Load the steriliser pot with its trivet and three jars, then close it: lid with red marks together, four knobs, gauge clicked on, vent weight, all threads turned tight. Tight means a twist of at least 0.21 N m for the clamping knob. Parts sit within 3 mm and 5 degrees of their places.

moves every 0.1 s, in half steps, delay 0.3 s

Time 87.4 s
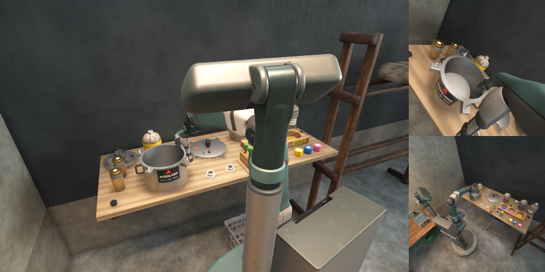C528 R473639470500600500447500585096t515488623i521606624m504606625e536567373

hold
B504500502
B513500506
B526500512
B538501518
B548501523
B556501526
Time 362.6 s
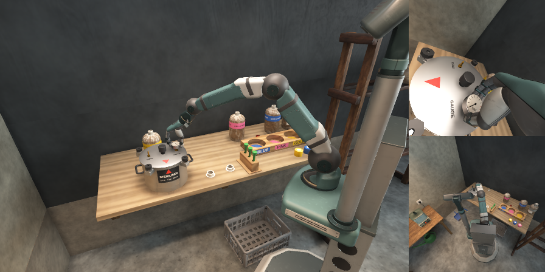C528 R460645499501600499409501541039t515519624i524573625m507574625e564565458

R501526502
R501530502
R501532502i498478494
R501534502
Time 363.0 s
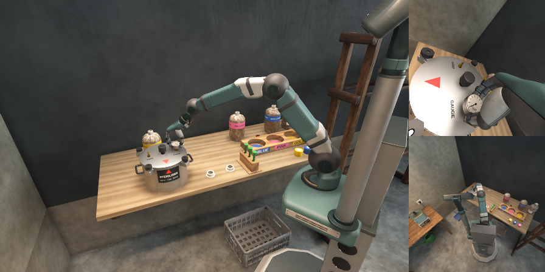C528 R460645499500600500409500540039t515520624i523573625m506574625e564565458

R501536502
hold
R500536500
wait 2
R501540502t505545481i497477493m500478492
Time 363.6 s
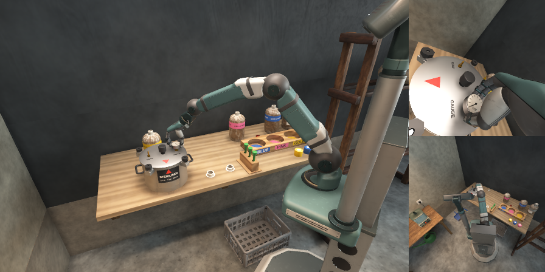C528 R460645499500600500409500541039t515520624i524573625m506573624e564565458

R501544502
R501544502m499478492
R501546502t505546481
R501548502
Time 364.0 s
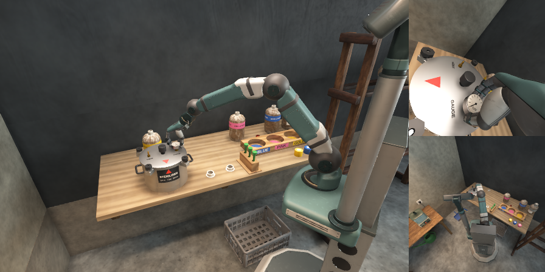C528 R460646499500600500409500541039t515520624i524573625m507573624e563565458

R501550502
hold
R501552502
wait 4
R497522504498500496500
R501534502497500495500
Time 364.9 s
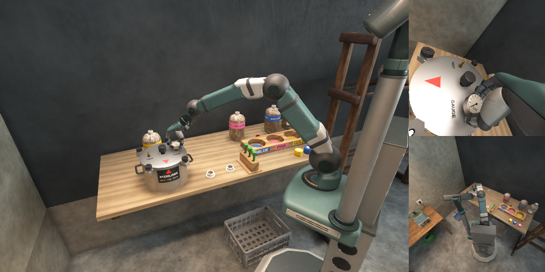C528 R460646499499600500409499540039t515519624i523572624m505573624e563565458

R503532501
R504520503
R501514502
R501510502
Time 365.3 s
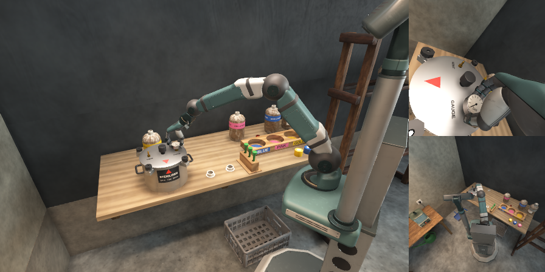C528 R460646499500600500409500540039t515519624i523572624m505573624e563565458

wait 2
R501506502
R501504502
R501500502
R501498502
hold
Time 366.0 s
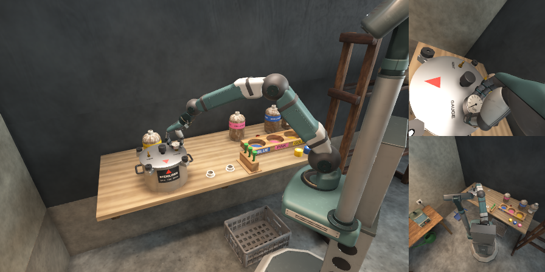C528 R459646499501600500409501540039t515519624i523572625m505572624e564565458

hold
R501498502499500498500
hold
R501496502
hold
hold
R500498500500500500500
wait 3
Rt503530492i499486497m500487496
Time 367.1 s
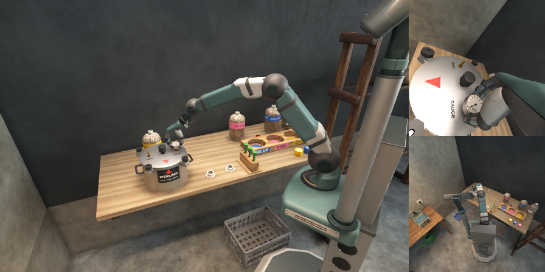C528 R459646499501600500408501540039t515519624i523572625m505573624e564565458

R501496502t500505500i500498500m500498500
Rt500498500i500502500m500502500
Rt500497500i500504500m500504500
R503498501t500492499i500508500m500508500
Rt500492499i500510500m501509500
Rt500496500i500505501m501504501
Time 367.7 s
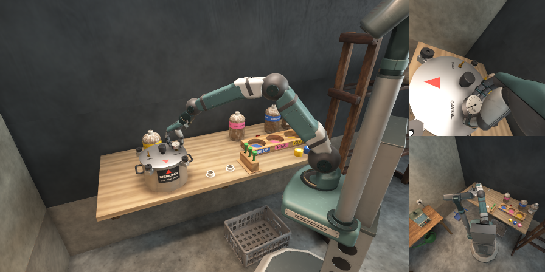C528 R459645499501600500409501540044t515516625i524574625m505574625e564565458

Rt500501500i500500501
Ri500498500
hold
R500498500
Rt500501501
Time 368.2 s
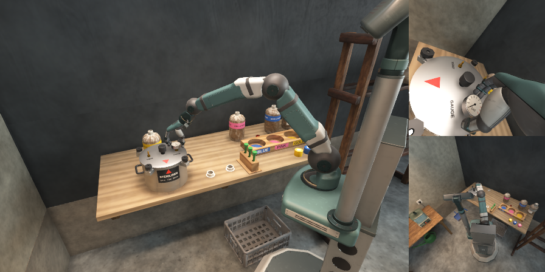C528 R460645499501600499409501540057t515510624i524582626m506582626e564565458

R501498502
Rt500501500
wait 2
R499490498t500503500i500496500m500496500
R501476497t500505500i500495500m500495500
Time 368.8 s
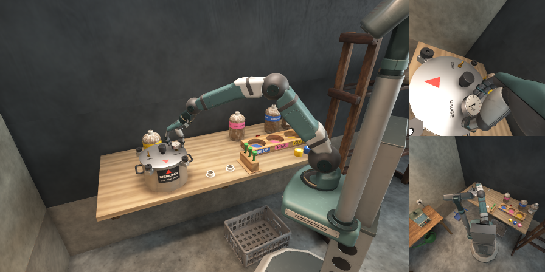C528 R460645500501600500409501540054t515512625i524581625m506581626e564564458

R504458500t500505500i500495500m500494500
R511444503500502500500t500504500i500496500
R530438513498508501500t500504500m500497499
R555436525497512504500t501516497i499492499m500492498
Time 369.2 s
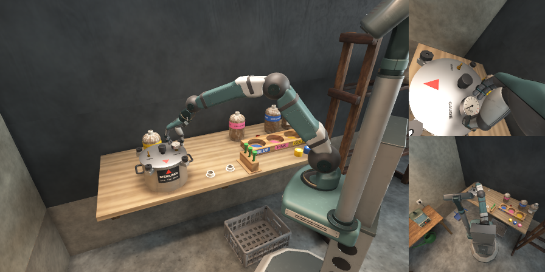C528 R460641499501600499409501540047t515516624i524577625m506577626e565564457

R576440534497516504500t500505499i500498499m500497499
R588448538496520505500t500497500i500501500m500502500
R592456543496524505500i501504501m500504501
R596460545495524503500t500495501m500503501
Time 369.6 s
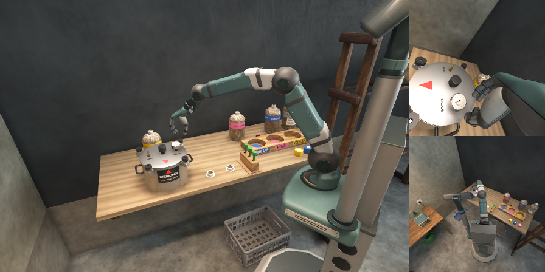C528 R468628503499600499411500546030t516526623i523571625m506571624e572559456

R597466547495526503500
R597474552496528505500
R598482553496528505500
R600488557496530505500
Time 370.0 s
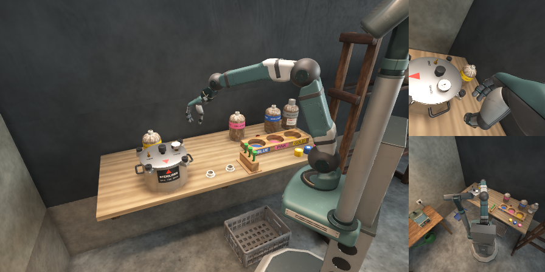C528 R488618511495600496421499561040t515520624i524574625m506574625e587551452

R597500560496532505500
R595514564495532503500
R587526562495532503500
R579534561495530503500
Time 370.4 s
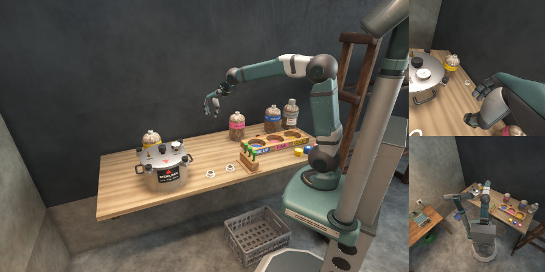C528 R508615522489599494437498578040t515519624i524575625m506574625e599548448

R578542562496530505500
R577548565494532506500
R580550566494532506500
R581550567496532505500
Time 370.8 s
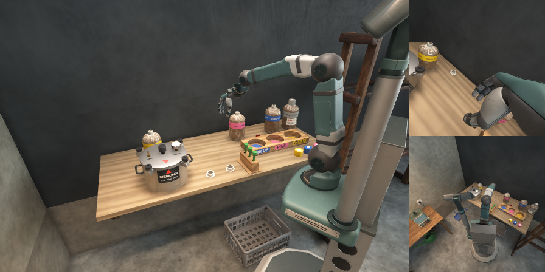C528 R526620534484598493456500590040t515519624i524575625m506574625e603547447

R582552566496532505500
R581552567496532505500
R581552567497532506500
R581552565497532506500
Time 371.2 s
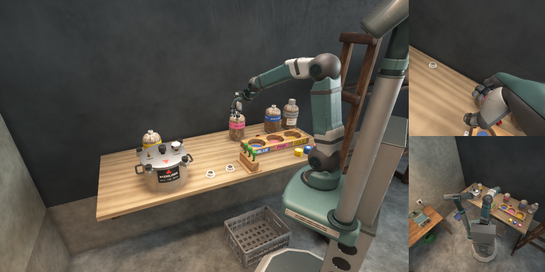C528 R542631548478597493479502598040t515519624i524575625m506574625e603548452

R581554565497530506500
R581554565497530506500
R580554566497530506500
R579554564497528506500
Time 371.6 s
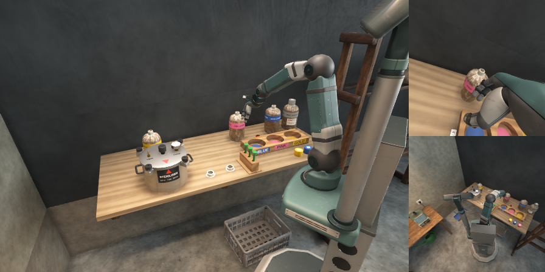C528 R558642562471596496503505600040t515519624i524575626m506574625e603550460

R579556564499528507500
R579558564499528507500
R576560563499526507500
R571562562499524507500
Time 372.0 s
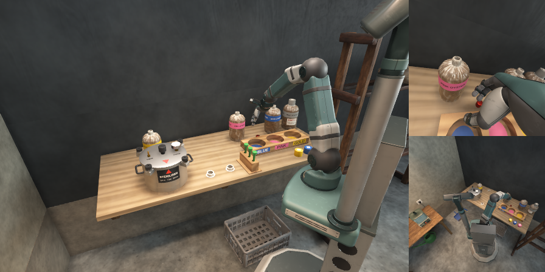C528 R574654575466594500524509597040t515519624i524575626m506574625e604555473

R559560552498520505500
R544554542498516505500
R523542526
R509528511
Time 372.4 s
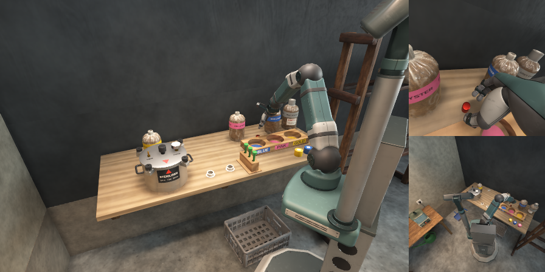C528 R588667589461592505541512590040t515519624i524575625m506574625e607562486

R502512504
R500504500
hold
hold
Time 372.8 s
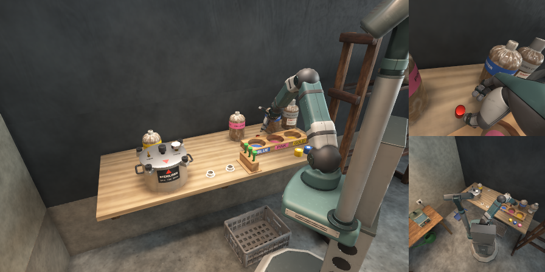C528 R592675594460591507546514588040t515519624i524574625m506574625e608569494

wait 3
R496508502
R493518504
R485532506500498500500
R481540506500496500500t500502500i500499500m500499500
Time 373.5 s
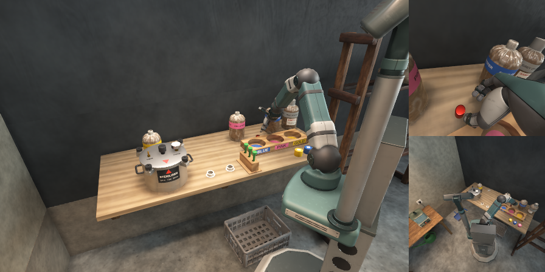C528 R592675594460591507546513588040t515519624i524575625m506574625e608569494

R480542504t500506499i500497499m500497499
R483538502500498500500t500501500i500499500m500499500
R487530501
R489522501500498500500
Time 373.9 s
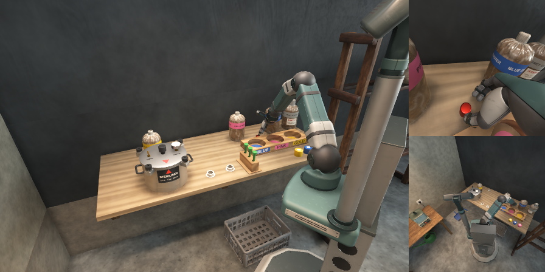C528 R589682595460591506544514589039t515520624i524574625m506574625e607573498

R494510501
hold
hold
Rt500504500i500495500m500495500
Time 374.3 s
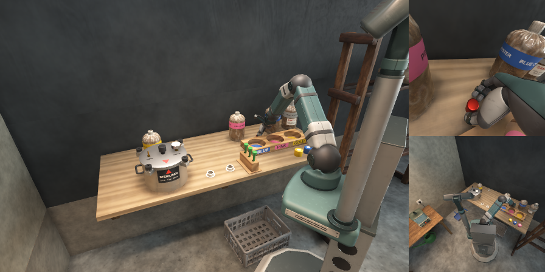C528 R586688595460591505543514589037t515521624i524573625m506573625e605577501

hold
Rt500504500i500494500m500495500
Rt500504500i500494500m500495500
Ri500494500m500495500
Rt500504500i500494500m500495500
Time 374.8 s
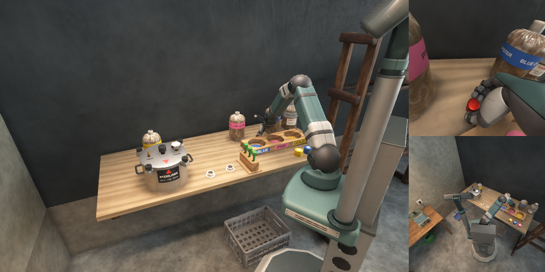C528 R586688595460591505543514589031t515524624i524570626m506569625e605577501

Rt500502499i499498499m500499499
Rt501509498i499497499m500497499
Rt501515496i499495498m500495498
Rt501516496i499493498m500494498
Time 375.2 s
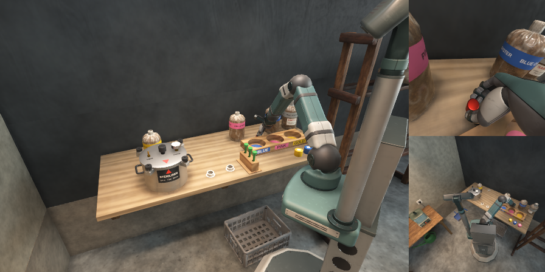C528 R586688595460591505543514589024t515525625i524564626m506565626e605577501

Ri499491498m500493497
Rt501515496
hold
hold
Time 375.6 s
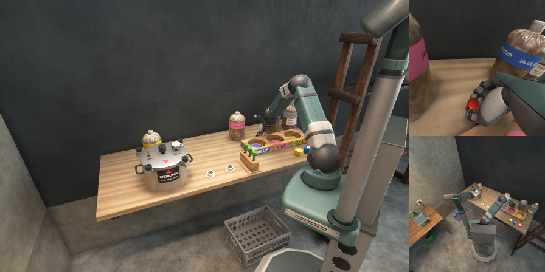C528 R586688595460591505543514589022t515528624i524564625m506564625e605577501

R504490500
R511478499500502500500
R514460497
R512446493500502500500
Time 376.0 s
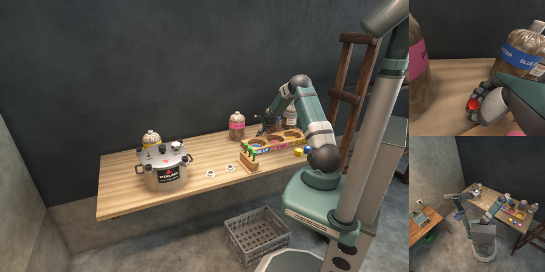C528 R586688595460591505543514589021t515528624i524564626m506564625e605577501

R494436485500498500500
R471430477500494500500
R451422470500490500500
R439418465500488500500t503515496i498491497
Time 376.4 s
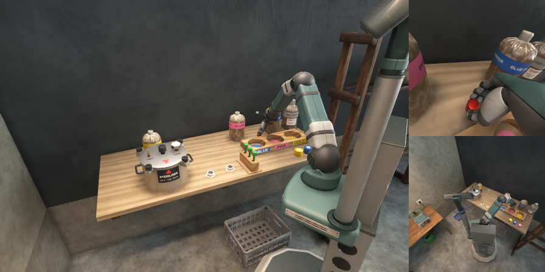C528 R589681594460591506544514589021t515528624i524564626m506564625e606572498

R431420463498486501500
R429422462498486501500
R426424461498486501500
R422426458500484500500
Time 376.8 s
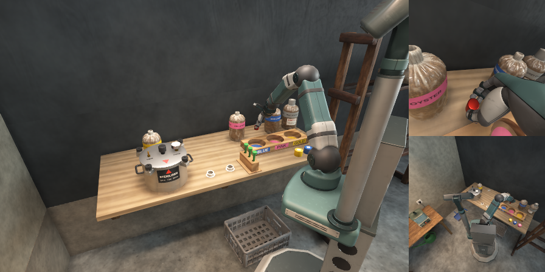C528 R580664588460591504538513591021t515528624i524564626m506564625e604563487

R420428459500484500500
R419430458500484500500
R417432457500482500500
R417434457500482500500
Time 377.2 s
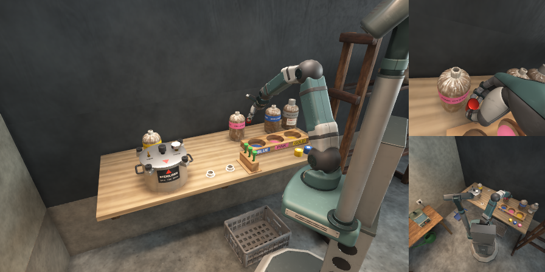C528 R564648579459591499528513595021t515528624i524564626m506564625e602557476

R416436455498482501500
R415438453498482501500
R412442453500482500500
R411446451500482500500
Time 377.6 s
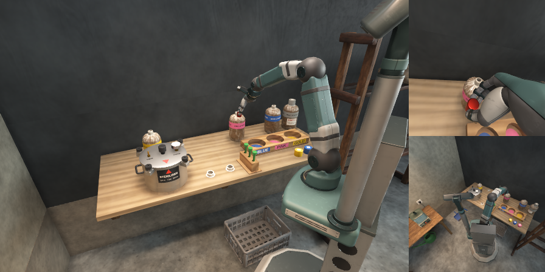C528 R548633570460592494516513598021t515528624i524564626m506564625e599553468

R409452447500480500500
R407458444500480500500
R406464442500480500500
R405472440501480502500
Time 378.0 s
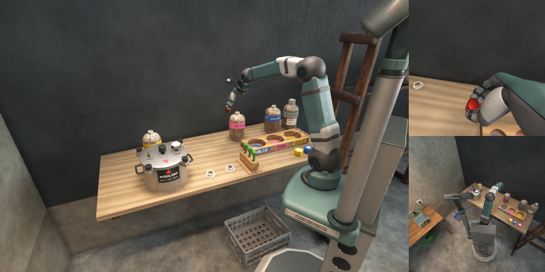C528 R530621560461592488502514599021t515528624i524564626m506564625e597552463

R403484437501480502500
R405494436498480501500
R408504437498480501500
R411514437501482502500
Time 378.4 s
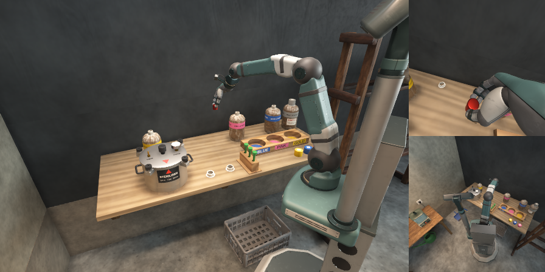C528 R510613548464592483487513598021t515528624i524564626m506564625e592552461

R411518435501482502500
R410520433500482500500
R409520434500482500500
R409522434500482500500
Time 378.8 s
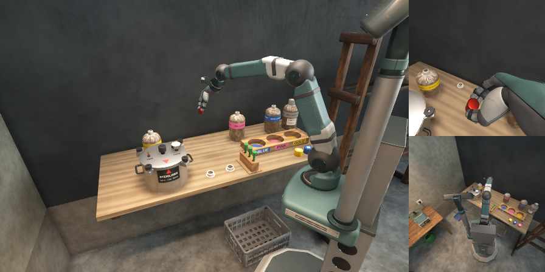C528 R491613535466591477472513595021t515528624i524564626m506564625e585554461

R409522434501482502500
R409522434501484502500
R410524433500484500500
R410524433500484500500
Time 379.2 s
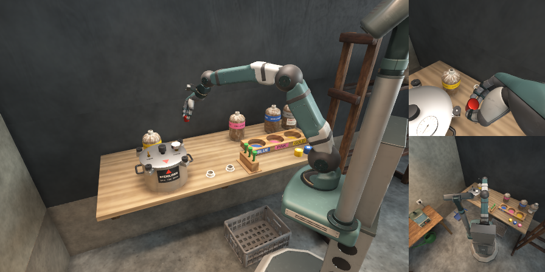C528 R472618521470591473459514590021t515528624i524564626m506564625e575559461

R411526435501484502500
R411528435501486502500
R414532435498486501500
R419536440498488501500
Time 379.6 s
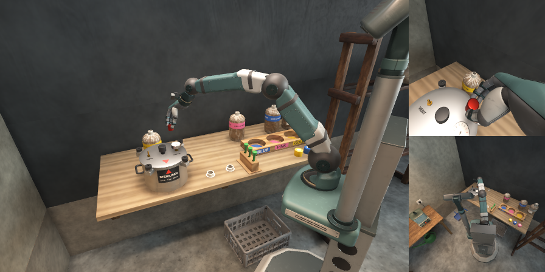C528 R452623507474592469448514584021t515528624i524564626m506564625e563566461

R433538450499490503500
R452538463501492502500m500495499
R475532480
R492526493
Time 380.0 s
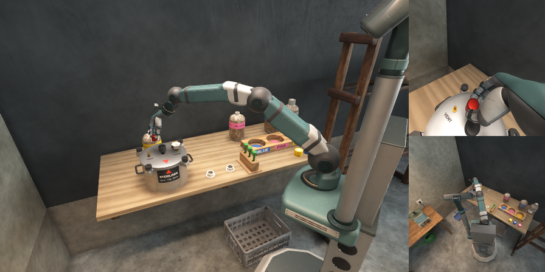C528 R434630493478591466439514578021t515528624i524564626m506564625e549579459

R500514500
hold
R500500500
hold
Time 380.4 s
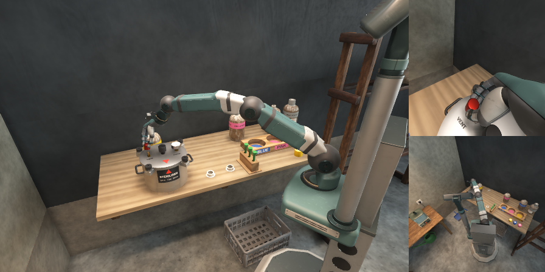C528 R427638488478591466436513576021t515528624i524564626m507564625e544586459

hold
R501500502
R501504502502498499500
R500508500
R500508500502498499500
R502508499
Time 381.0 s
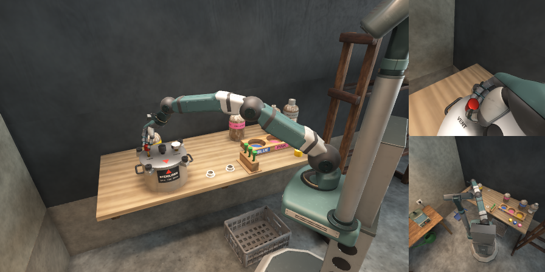C528 R427639488478591466436513576021t515528624i524564626m507564625e544586459

R502508499
R500510500
R500510500
R501510502
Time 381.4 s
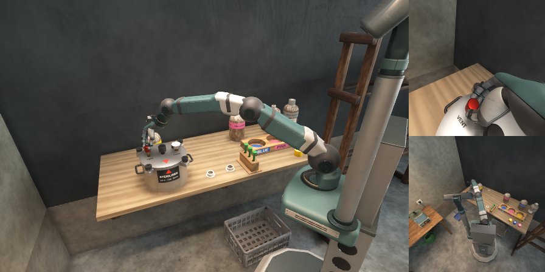C528 R427641488479592466435513575021t515528624i524564626m507564625e544586459

R501508502
R500508500
R500510500
R502510499
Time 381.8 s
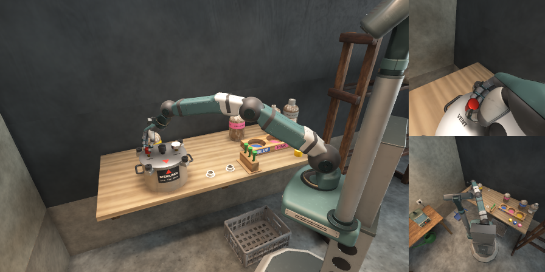C528 R427643488479592466435513575021t515528624i524564626m507564625e544586459

R502510499
R500506500
R500506500
hold
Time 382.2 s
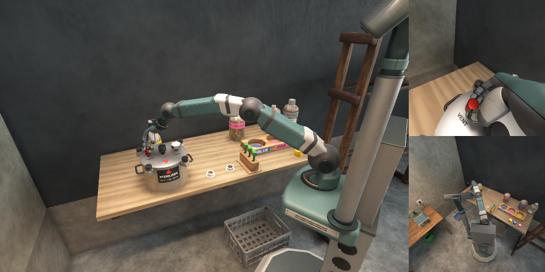C528 R427645488479592466435513575021t515528624i524564626m507564625e543587459

hold
R500500500
hold
hold
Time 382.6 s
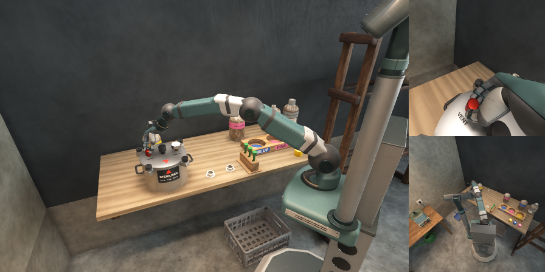C528 R427646488479592466435513575021t516528624i524564626m507564625e543587459

hold
R500500500
hold
hold
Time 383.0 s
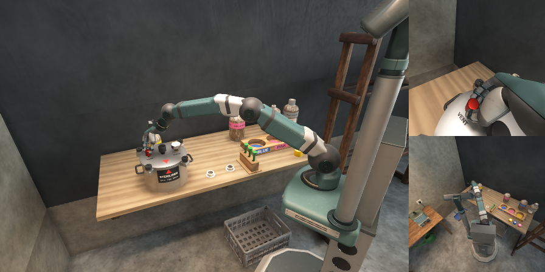C528 R427646488479592466435513575021t516528624i524564626m507564625e543587459

hold
Rt501514497
R500502500t500507499i499496499m500497499
R500504500t500499500i500501500m500501500
R500506500t500498500i500503500m500503500
Rt500496500i500504500m500505500
Rt500493500i500508500m500509500
Rt500495500i500506500m500506500
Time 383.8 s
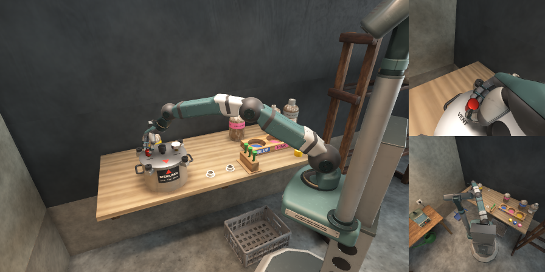C528 R427646488479592466435513575022t516527624i524565626m507564625e543587459

Rt500498500
hold
hold
R500498500
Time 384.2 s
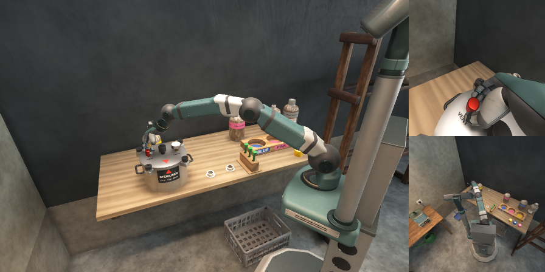C528 R427647488479592466435513575036t515521624i524572626m507572625e543587459

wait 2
R500498500
R500490500
R500478500t500495500i500505500m500505500
R503460501t500483500i500517500m500517500
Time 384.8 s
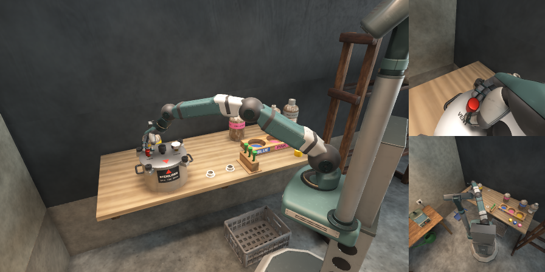C528 R427647488479592466435513575037t515521624i524573626m507572625e543587459

R506444499
R520430496
R537424489
R555422483
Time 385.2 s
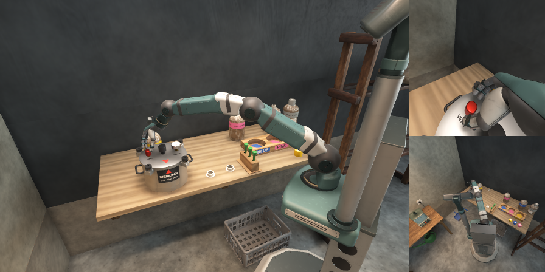C528 R427640488479592466435513575057t515511625i524583626m507583626e544586459

R561426482
R558438484
R550452486
R535468492
